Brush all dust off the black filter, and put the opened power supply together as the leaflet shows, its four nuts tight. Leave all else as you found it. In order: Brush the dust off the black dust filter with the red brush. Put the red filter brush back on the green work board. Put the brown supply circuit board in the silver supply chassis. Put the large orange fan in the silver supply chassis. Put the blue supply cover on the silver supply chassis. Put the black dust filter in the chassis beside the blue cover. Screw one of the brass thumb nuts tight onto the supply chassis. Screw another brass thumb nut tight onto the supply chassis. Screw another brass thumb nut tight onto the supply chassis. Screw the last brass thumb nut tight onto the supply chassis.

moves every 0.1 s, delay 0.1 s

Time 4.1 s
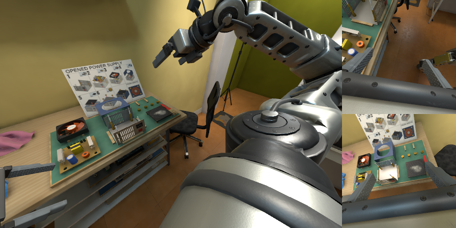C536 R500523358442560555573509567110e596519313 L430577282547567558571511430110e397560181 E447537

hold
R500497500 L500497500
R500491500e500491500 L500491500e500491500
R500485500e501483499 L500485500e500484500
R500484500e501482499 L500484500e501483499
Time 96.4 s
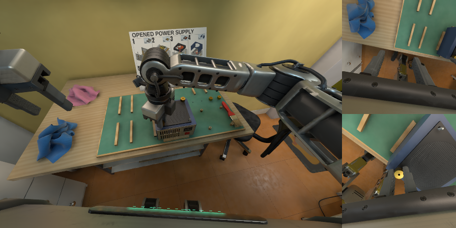C551 R494585309500600500553500584019e565539304 L432550296498599516598499518061e374521255 E503551

R501500500500553500500e500494501
R501500500500535500500
hold
hold
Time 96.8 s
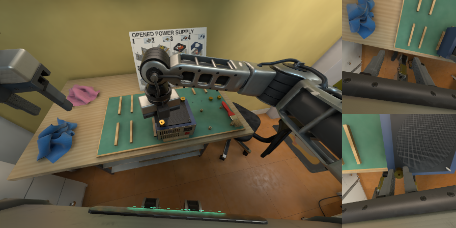C551 R494585309500600500595500531019e566538304 L432550296498599516598499518061e374521255 E503551

hold
R501500500500518500500
R501500500500535500500
R500500500500543500500
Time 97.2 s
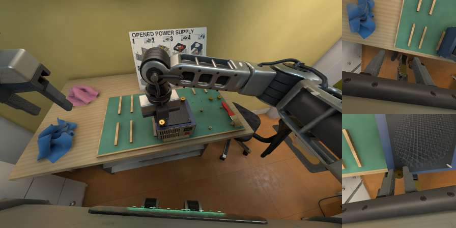C551 R494585309500600500598500521019e566539304 L432550296498599516598499518061e374521255 E503551

R500500500500544500500
R500500500500544500500
R500500500500541500500
R500500500500527500500
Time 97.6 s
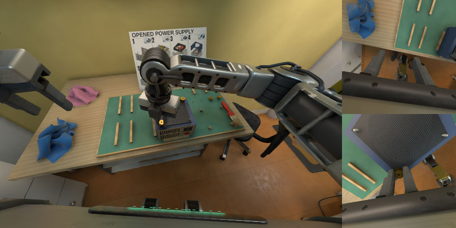C551 R494585309500600500595500468019e565540304 L432549296498599516598500518061e374521255 E503551

R500500500499511500500
hold
R500500500500501500500
hold
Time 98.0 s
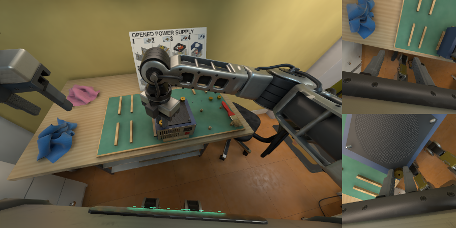C551 R494585309500600500580500440019e565541304 L432549296498599516598500518061e374521255 E503551

hold
R500500500500518500500e499495501
R500500500500535500500e500489502
R500500500500543500500
R500500500500540500513
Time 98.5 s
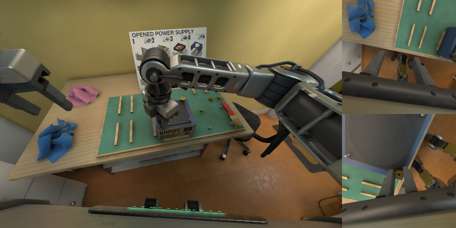C551 R494585309500600500563500422019e565539304 L432550296498599516598500518061e374521255 E503551

R500500500500527500500
hold
hold
R500500500500496500500
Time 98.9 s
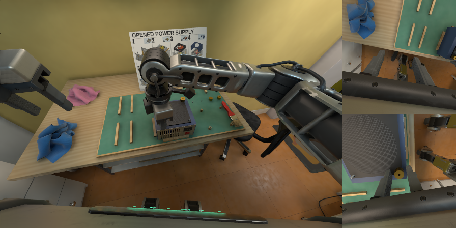C551 R494585309500600500529500404032e565539304 L432550296498599516598500518061e374521255 E503551

R500500500500477500500
R500500500500456500500
R500500500500446500500
R500500500500444500500
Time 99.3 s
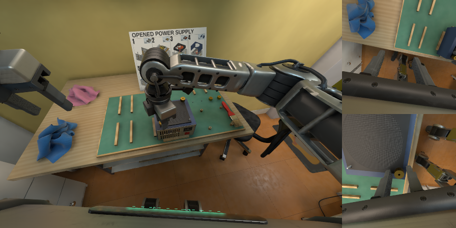C551 R494585309500600500558500418032e565538304 L432550296498599516598500518061e374521255 E503551

R500500500500444500500
R500500500500444500500
R500500500500443500500
R500500500500443500500
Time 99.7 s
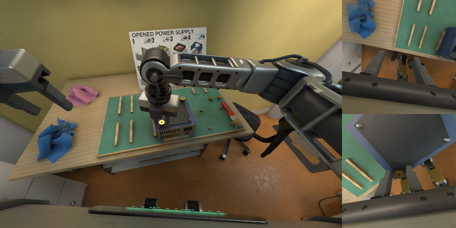C551 R494585309500600500599500486032e566536304 L432550296498599516598500518061e374521255 E503551

R500500500500444500500
R500500500500444500500
R500500500500443500500
R500500500500443500500
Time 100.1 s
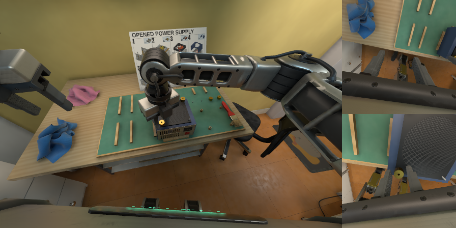C551 R494585309500600500577500563032e566534305 L432550296498599516598500518061e374521255 E503551

R500500500500444500500
R500499500500447500500
R500496500500464500500
R501492501500482500500
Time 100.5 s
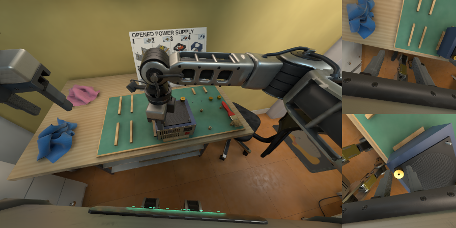C551 R494585309500600500508500600032e566532305 L432550296498599516598500518061e374521255 E503551

R504486504500488500500
R510484509500486500500
R520487517500484500500
R528493525500482500500
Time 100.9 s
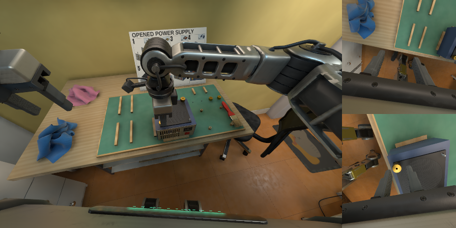C551 R496580311500600500482500598032e568529305 L432550296498599516598499518061e374521255 E503551

R535498531500481500500
R538501534500481500500
R539502535500481500500
R539502534500480500500
